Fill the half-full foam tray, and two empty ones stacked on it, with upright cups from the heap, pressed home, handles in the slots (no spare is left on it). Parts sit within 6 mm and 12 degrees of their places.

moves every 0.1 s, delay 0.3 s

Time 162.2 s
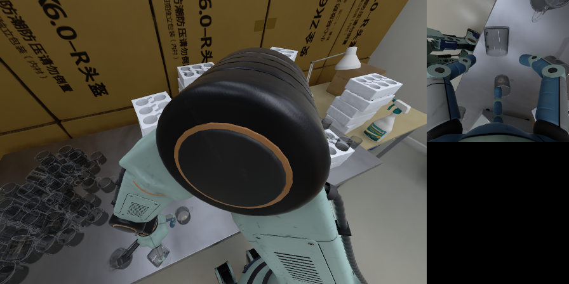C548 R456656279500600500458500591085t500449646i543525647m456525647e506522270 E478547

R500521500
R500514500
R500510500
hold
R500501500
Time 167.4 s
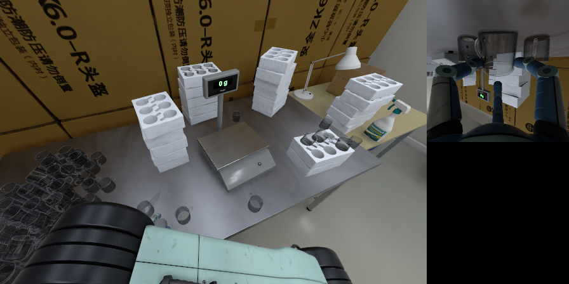C548 R448661291515548587419456539057t500461647i535520647m473515645e470551250 E478547

R499503493
R499503495
hold
hold
hold
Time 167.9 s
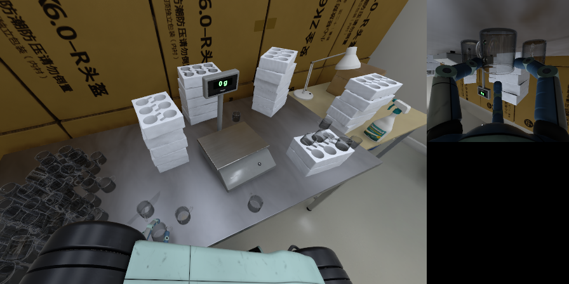C548 R448663288516545588419455538057t500461647i534521646m473515645e468555247 E478547

Rt500503499i498496499
Rt500501500i499500500
Rt500498500i502501500m498501500
Rt500496500i504502500m496502500
Rt500490500i508504500m488507501
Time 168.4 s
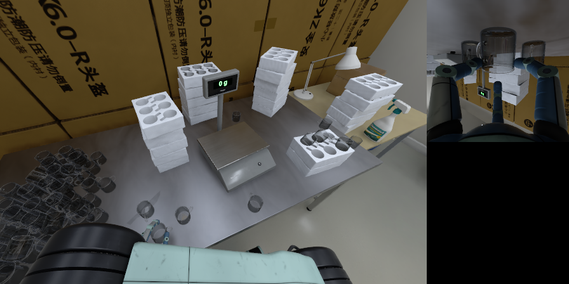C548 R448663287516545588419455538057t500461646i534521646m473515645e468555246 E478547

Ri508503500m488507501
Rt500496500i504501500m490506501
hold
hold
hold
